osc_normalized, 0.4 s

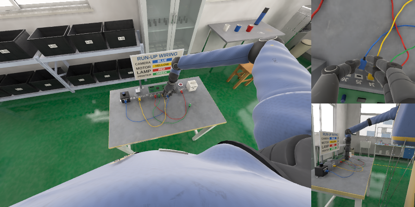R 712 -181 59, -2 9 -100, -36 93 9, 12, tips 0 -19 176, 15 16 178, -15 15 178. Camera 127 -13 880, 53 -4 -85, -9 -100 0

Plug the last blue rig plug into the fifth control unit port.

[0.034, 0.001, -0.001, 0.000, 0.000, 0.000, 1.00, 0.000, 0.000, 0.000, 0.000, 0.000, 0.000, 0.000, 0.000, 0.000]
